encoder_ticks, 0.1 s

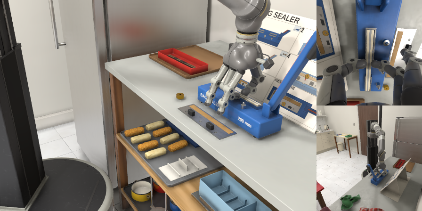R joints 5 92 -33 31 17 76 99, 785 -169 60, -1 2 -100, -81 -59 0, 8, tips 0 -18 157, 30 95 176, 0 14 159, -30 95 176. Torso joints 945. Base. Camera 667 -1195 547, -11 88 -46, 99 12 -1
2102,3091,1670,2397,2246,2908,3175,8,0,-18,157,30,95,176,0,14,159,-30,95,176,945,0,0,2048

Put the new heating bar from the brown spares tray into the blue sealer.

2104,3095,1670,2390,2246,2909,3177,0,0,-13,155,30,95,176,0,5,155,-30,95,176,945,0,0,2048
